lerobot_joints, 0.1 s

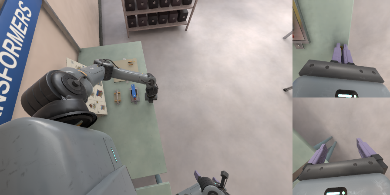R joints -4 -6 5 106 59 -94 72, 398 -280 142, 18 15 -97, 68 -73 1, 94. L joints 20 44 -53 80 -58 -37 -19, 371 320 12, 0 0 -100, 89 -45 0, 9. Torso joints 615. Base. Head 62 69. Camera 186 49 922, 17 32 -93, 88 -47 0
{"right_j1.pos": -4.3, "right_j2.pos": -6.3, "right_j3.pos": 4.5, "right_j4.pos": 106.2, "right_j5.pos": 59.4, "right_j6.pos": -94.0, "right_j7.pos": 72.3, "right_grip.pos": 100, "left_j1.pos": 20.5, "left_j2.pos": 44.4, "left_j3.pos": -52.6, "left_j4.pos": 79.8, "left_j5.pos": -58.1, "left_j6.pos": -37.2, "left_j7.pos": -18.8, "left_grip.pos": 10, "t1.pos": 615.0, "forward.pos": 0.0, "left.pos": 0.0, "turn_left.pos": 0.0, "pan.pos": 62.1, "tilt.pos": 68.7}

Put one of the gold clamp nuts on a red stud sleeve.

{"right_j1.pos": -4.3, "right_j2.pos": -6.3, "right_j3.pos": 4.5, "right_j4.pos": 106.2, "right_j5.pos": 59.4, "right_j6.pos": -94.0, "right_j7.pos": 72.3, "right_grip.pos": 100, "left_j1.pos": 20.5, "left_j2.pos": 44.6, "left_j3.pos": -52.4, "left_j4.pos": 80.4, "left_j5.pos": -58.6, "left_j6.pos": -37.2, "left_j7.pos": -18.3, "left_grip.pos": 7, "t1.pos": 615.1, "forward.pos": -0.1, "left.pos": -0.1, "turn_left.pos": 0.0, "pan.pos": 62.0, "tilt.pos": 68.7}
